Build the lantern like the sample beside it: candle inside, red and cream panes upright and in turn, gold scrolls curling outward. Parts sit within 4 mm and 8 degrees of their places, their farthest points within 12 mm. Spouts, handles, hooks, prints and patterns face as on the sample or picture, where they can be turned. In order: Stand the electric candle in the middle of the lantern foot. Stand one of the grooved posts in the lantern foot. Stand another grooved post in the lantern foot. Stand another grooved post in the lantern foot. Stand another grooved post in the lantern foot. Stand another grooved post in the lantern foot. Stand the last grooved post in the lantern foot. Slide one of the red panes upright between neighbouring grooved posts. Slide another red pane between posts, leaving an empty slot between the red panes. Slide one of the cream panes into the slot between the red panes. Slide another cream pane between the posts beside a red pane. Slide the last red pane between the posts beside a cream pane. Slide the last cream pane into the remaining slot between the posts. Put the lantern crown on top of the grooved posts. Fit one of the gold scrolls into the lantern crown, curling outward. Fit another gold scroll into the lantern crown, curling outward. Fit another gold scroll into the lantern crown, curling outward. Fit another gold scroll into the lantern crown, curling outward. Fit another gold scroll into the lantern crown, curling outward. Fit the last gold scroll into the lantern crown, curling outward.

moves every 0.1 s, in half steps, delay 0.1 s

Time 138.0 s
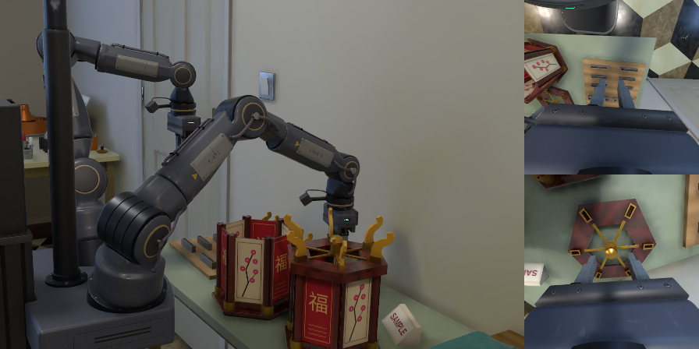C513 R550642641500600500478500598056e490550603 L450592675500600500453500588022e374518665

R501498496 L501498496
hold
R501498496 L501500496
hold
hold
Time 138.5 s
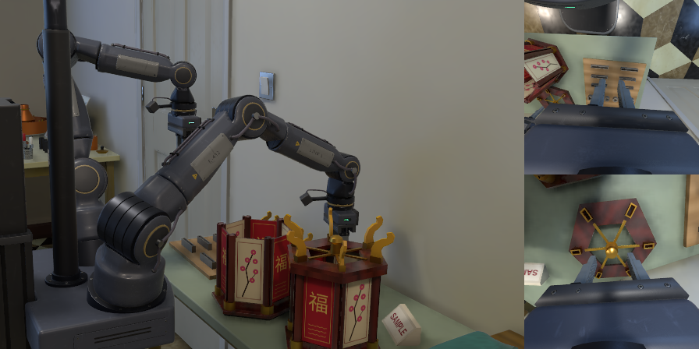C513 R551642640500600500478500598056e490550603 L451592674500600500453500588022e374518665

L498498498
R498508498
R498524498500502500500
R498540500
R498546500
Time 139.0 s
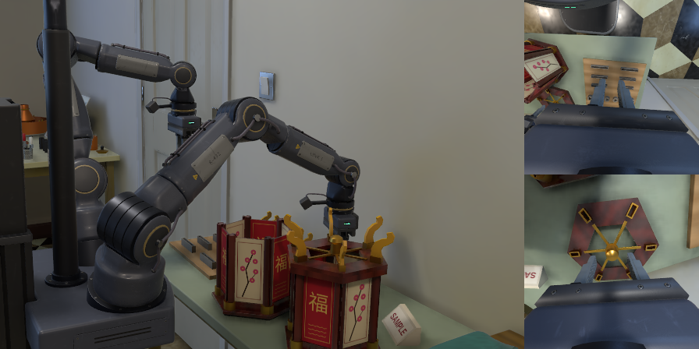C513 R551646640500600500479500598056e490551604 L451592674500600500453500588022e374518665

R498544498
R498530498
R498516500
R498506500
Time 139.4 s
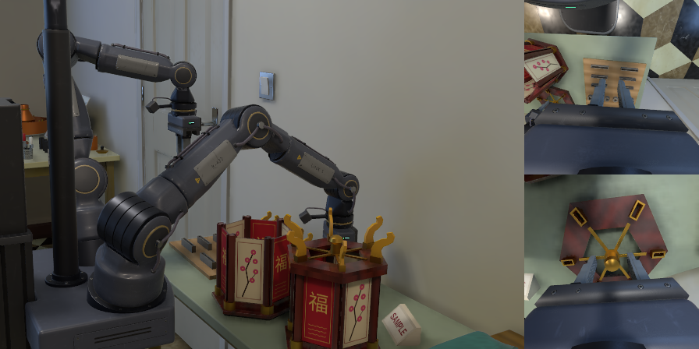C513 R550654640500600500479500598056e492555605 L451592674500600500453500588022e374518665

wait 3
R500498498500500500460
R500498498500500500460
R498498498500500500460
hold
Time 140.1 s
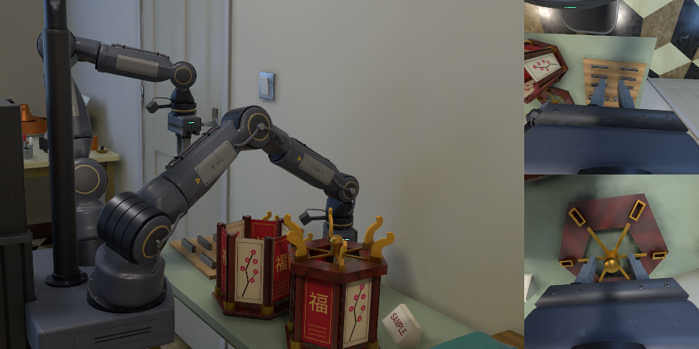C513 R551655640500600500479500598056e493556606 L451592674500600500453500588022e374518665

hold
R500498498500500500460
hold
hold
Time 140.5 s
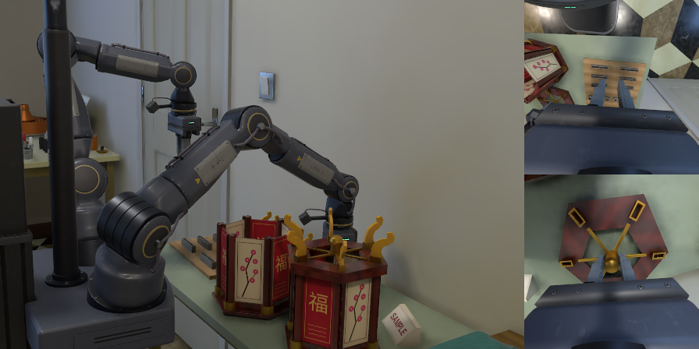C513 R550655640500600500479500598027e493556606 L451592674500600500453500588022e374518665

hold
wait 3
R500476500
R502448500
R506412503
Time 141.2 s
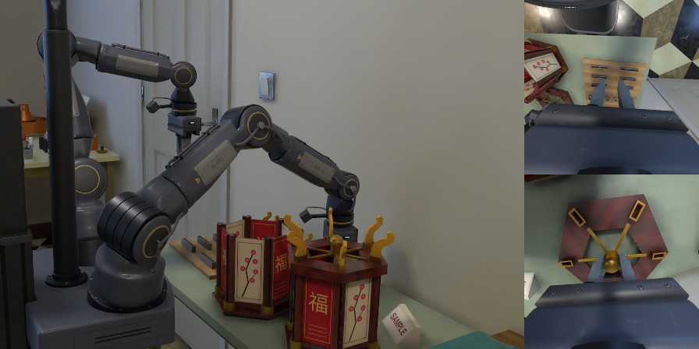C513 R551652640500600500479500598027e492555605 L451592674500600500453500588022e374518665

R506388503500498500500
R502374500e478460484
R496368497500498500500
R485366494500496500500
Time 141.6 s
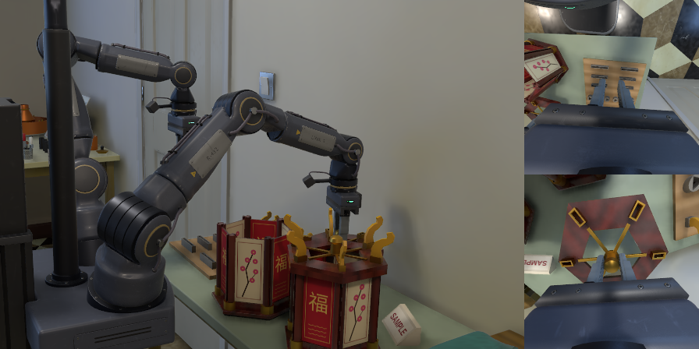C513 R552628641500600500478500598027e489547602 L451592674500600500453500588022e374518665

R474370484500494500500
R455378475500494500500
R435396463500496500500
R412420452500496500500
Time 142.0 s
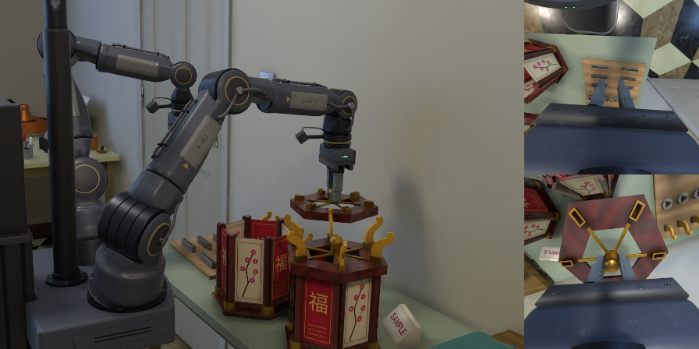C513 R544601637500600500474500597027e481536595 L451592674500600500453500588022e374518665

R398446443500496500500
R388474438500496500500e418438420
R383496435500496502500
R390518440498496502500
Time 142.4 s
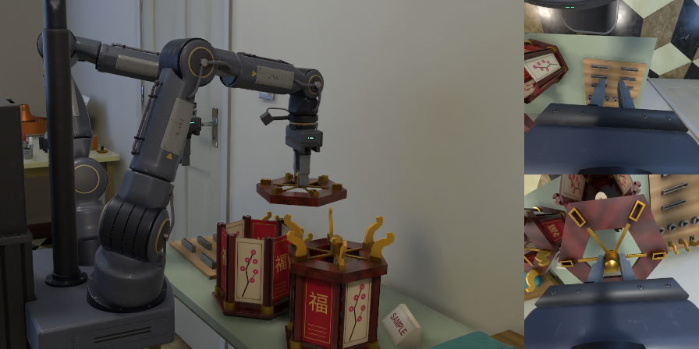C513 R522591625501600500471500596027e464520578 L450592674500600500453500588022e374518665

R398532443
R420538455
R441542466
R468536483
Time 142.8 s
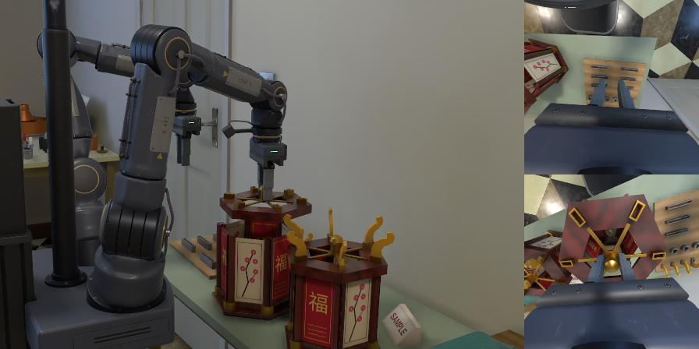C513 R503599614500600499470501595027e454514561 L451592674500600500453500588022e374518665

R487526494
R496512497
hold
hold
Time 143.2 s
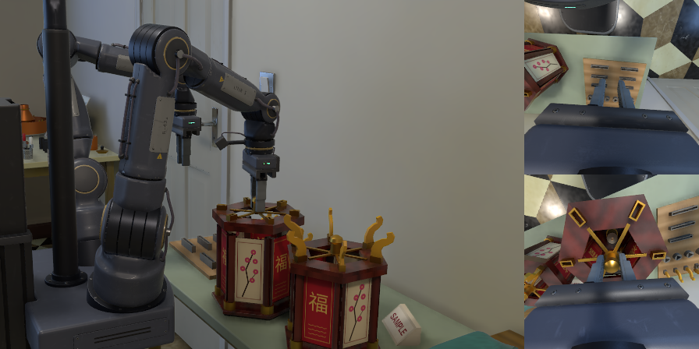C513 R500604613500600499470501595027e453514559 L451592674500600500453500588022e374518665

hold
R498506500502500500500
R498512500
R498514498
R498512498
